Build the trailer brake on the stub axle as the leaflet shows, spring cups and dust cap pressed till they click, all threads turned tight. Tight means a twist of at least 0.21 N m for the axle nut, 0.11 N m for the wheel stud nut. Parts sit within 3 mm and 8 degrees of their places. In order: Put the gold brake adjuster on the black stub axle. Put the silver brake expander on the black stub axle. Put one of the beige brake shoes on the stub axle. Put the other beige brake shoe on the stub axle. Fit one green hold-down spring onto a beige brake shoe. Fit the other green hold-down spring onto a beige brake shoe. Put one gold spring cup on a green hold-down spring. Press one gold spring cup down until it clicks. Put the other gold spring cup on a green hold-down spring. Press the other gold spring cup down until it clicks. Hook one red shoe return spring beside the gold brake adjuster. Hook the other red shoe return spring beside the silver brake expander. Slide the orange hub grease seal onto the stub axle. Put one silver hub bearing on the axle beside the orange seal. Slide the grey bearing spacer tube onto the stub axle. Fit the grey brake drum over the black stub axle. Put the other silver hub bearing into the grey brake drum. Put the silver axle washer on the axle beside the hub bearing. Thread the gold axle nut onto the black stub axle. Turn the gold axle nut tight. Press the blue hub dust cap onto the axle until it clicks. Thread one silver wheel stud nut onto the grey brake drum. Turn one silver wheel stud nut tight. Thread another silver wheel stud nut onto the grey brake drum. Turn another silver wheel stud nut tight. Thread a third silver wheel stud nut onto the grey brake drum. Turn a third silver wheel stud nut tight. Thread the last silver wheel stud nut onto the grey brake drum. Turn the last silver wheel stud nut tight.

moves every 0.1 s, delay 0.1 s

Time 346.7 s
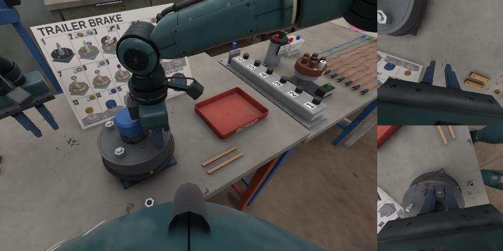C548 R482589318499600500529500404025e553511307 L415587322500600500422500437025e369533262

R500500500500443500500
R501500500499442500500e503512504
R501500500499443500500
R500500500500443500500e501510503
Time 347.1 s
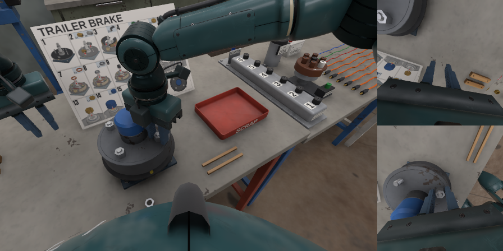C548 R482590318499600499590500457025e554516309 L415587322500600500422500437025e369533262

R500500500500442500500
R500500500499442500500e501508502
R500500500499443500500
R500500500500442500500
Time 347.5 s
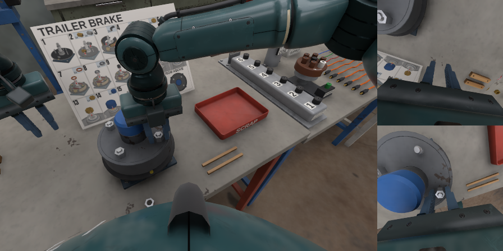C548 R483589318501600499585500552025e555521311 L415587322500600500422500437025e369533262

R501501500500442500500e500508502
R500500500500443500500
R500500500499443500500e501505501
R500500501499443500500
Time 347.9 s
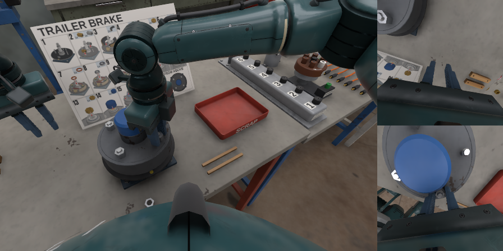C548 R483590318502600500524500597025e555524311 L415587322500600500422500437025e369533262

R500500501500442501500
R500500500500443501500e502505501
R500500500500443500500
R500500500500446500500
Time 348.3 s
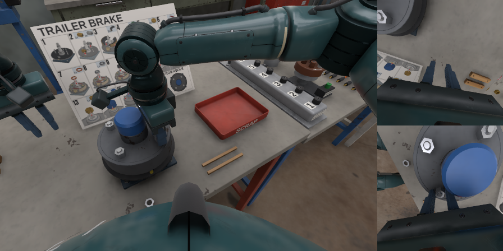C548 R483590318501600501441500581025e556527312 L415587322500600500422500437025e369533262

R500500500500467500500
R500500500500489500500
hold
hold
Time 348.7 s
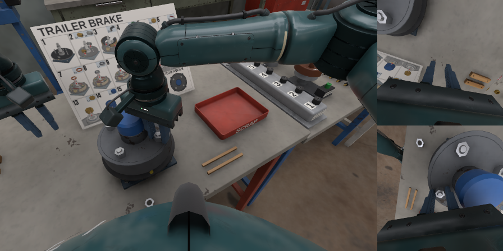C548 R483590318501600502409500541025e556529312 L415587322500600500422500437025e369533262

R500500500500513500475e499494499
R500500500500527500500
R500500500500540500500
R500500500500550500500
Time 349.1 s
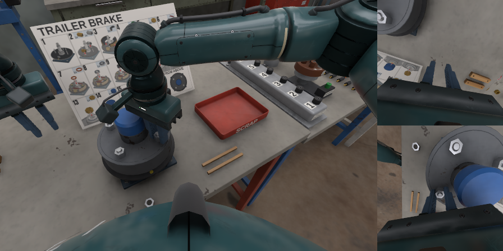C548 R483589318501600501419500558018e556527312 L415586322500600500422500437025e369533262

R500500500500554500500e498493499
R500500500500554500500
R500500500500554499500
R500500500500555499500e498492498
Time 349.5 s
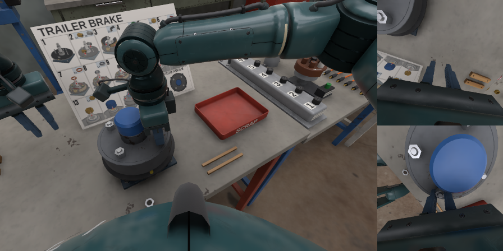C548 R483590318501600500484500599018e556525312 L415587322500600500422500437025e369533262

R500500500500555499500
R500500500500555499500 L500500500
R500500500500554500500
R500500500500554500500e499491498
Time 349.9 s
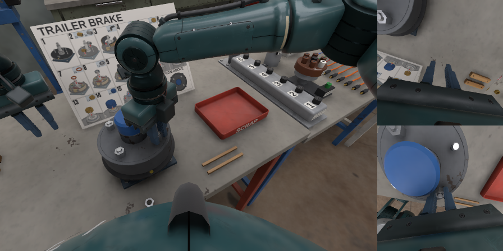C548 R483589318501600499563500578018e555522311 L415586322500600500422500437025e369533262

R500500500500555499500
R500500500500554499500
R500500501500554499500e498490497
R500500501500555499500
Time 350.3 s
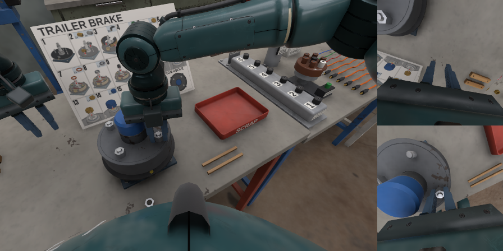C548 R482590318500600498600500507018e555519310 L415586322500600500422500437025e369533262

R500500501501555499500
R500500501501553499500e496488496
R500500501500542499500
R500500501500530499500
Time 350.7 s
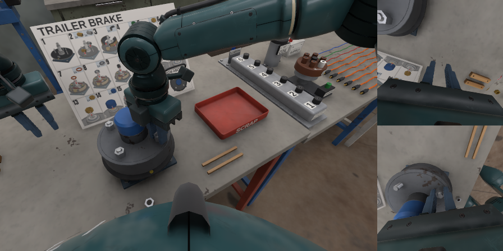C548 R482590318498600499567500426018e554514309 L415586322500600500422500437025e369533262

R500500501500521499500
R500500501500518499500
R500500501500514499500
R500500501500510499500
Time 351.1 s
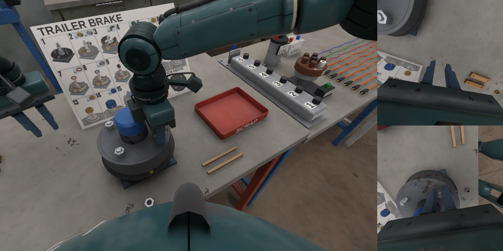C548 R482590318498600499543500410018e554513308 L415586322500600500422500437025e369533262

hold
R500500500500502500500
hold
hold
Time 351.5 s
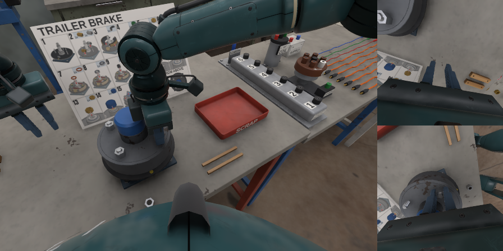C548 R482590318498600499534500406018e554512308 L415586322500600500422500437025e369533262

R500500501500500500516
hold
R500500500
hold
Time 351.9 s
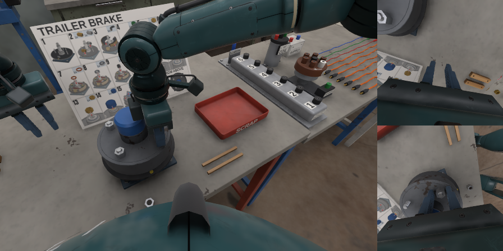C548 R482590318498600499534500406034e554512308 L415586322500600500422500437025e369533262

R500499499
R500494500e498494498
R500489500500497500500
R501484498500486500500
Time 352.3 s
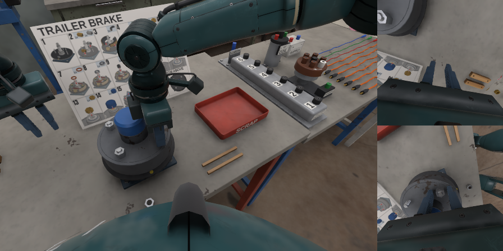C548 R482588318498600499535500406034e554511308 L415587322500600500422500437025e369533262

R502481497500475500500
R505481494500466500500
R507484490500459499500e510498499
R510492487500455499500e511501500
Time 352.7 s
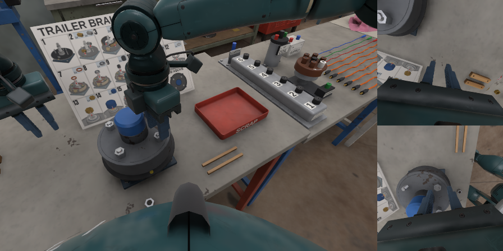C548 R484580316499600499570500428034e556510307 L415587322500600500422500437025e369533262

R511499485500453500500e512506502
R510505486500453500500e511511504
R510509487500453500500e509511504
R508511488499454500500e507510503
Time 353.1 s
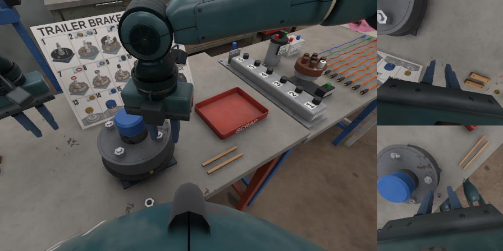C548 R488580309500600500600500492034e561512308 L415586322500600500422500437025e369533262

R506511488500454500500
R505511488500454500500
R503511488500454500500
R501511488500454500500
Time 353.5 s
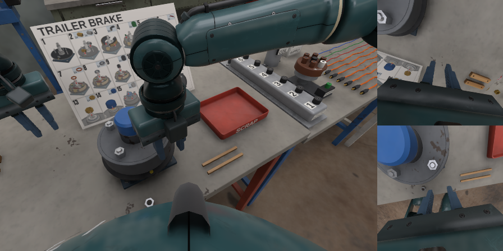C548 R491585304500600500581500559034e564517309 L415586322500600500422500437025e369533262

R500511488500454500500e498510503
R498512488500453500500e494507502
R495512489500453500500
R493511490500454500500
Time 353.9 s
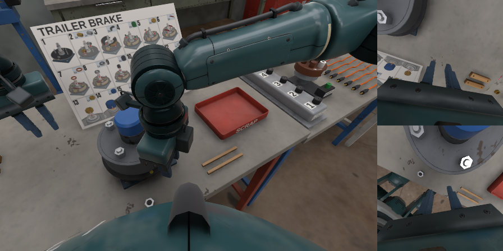C548 R490590299500600500523500597034e563522311 L415587322500600500422500437025e369533262

R492511489500454500500
R490511489500453500500
R488511490499453500500e486509502
R487512491499455500500e484507501
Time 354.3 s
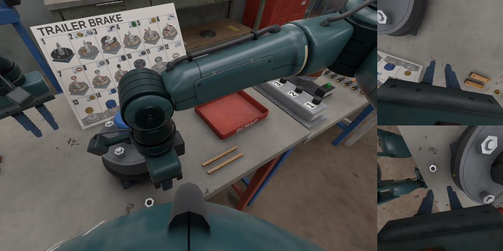C548 R486595294500600500453500588034e558528312 L415586322500600500422500437025e369533262

R487513490500455500500e482507500
R487512490500460500500
R488512491500466500500
R490512492500472500500
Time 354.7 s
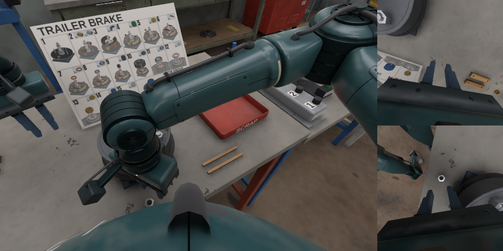C548 R481600290500600500410500543034e551531312 L415586322500600500422500437025e369533262

R492511494500479501500
R495511496500488501500
R498509499500496500500
R499505500
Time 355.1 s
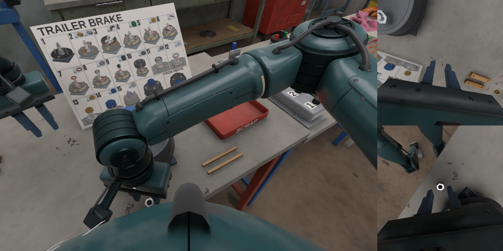C548 R478605287500600500401500517034e546535312 L415586322500600500422500437025e369533262

hold
hold
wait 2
R500502500
R500505500500499500500
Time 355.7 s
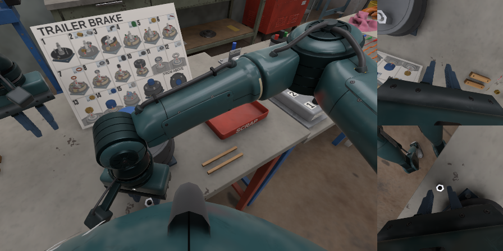C548 R477606287500600500402500517034e546535312 L415586322500600500422500437025e369533262

R500509499
R500512499500499501500
R500513500
R500511500
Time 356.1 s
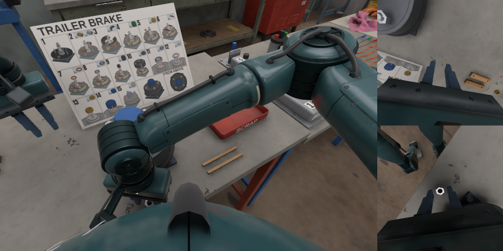C548 R477611287499600500401499516034e546538312 L415586322500600500422500437025e369533262

R500508500
R500505500
hold
hold
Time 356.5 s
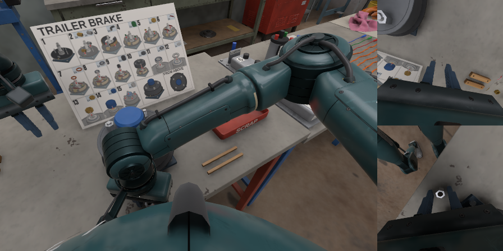C548 R477614287499600500401499516034e545540312 L415586322500600500422500437025e369533262

hold
R500500500500500500480
hold
hold
hold
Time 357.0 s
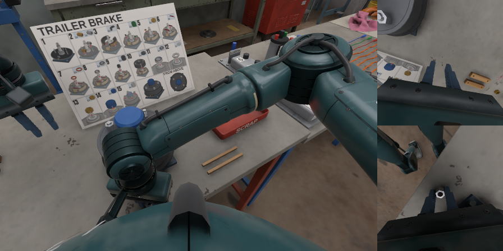C548 R477614287499600500401499516019e545540312 L415586322500600500422500437025e369533262

hold
R500500500500500500495
R500497500
R500491500
R500481501500498500500
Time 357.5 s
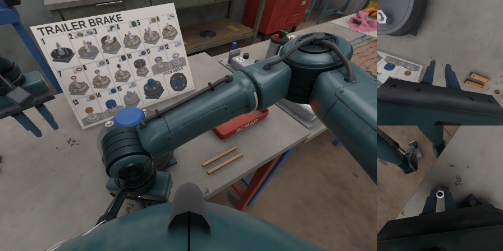C548 R477613287499600500401499516018e545540312 L415586322500600500422500437025e369533262

R500469502500496500500
R499458506500494499500e504475499
R498449512500490499500e506470498
R498445519499487500500
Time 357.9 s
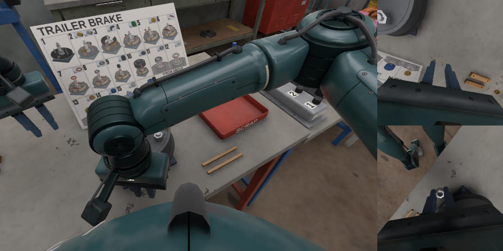C548 R477597289500600500400500508018e547532312 L415586322500600500422500437025e369533262

R497445528499485500500
R496451538500484500500
R494458545500483500500
R493467550500483500500
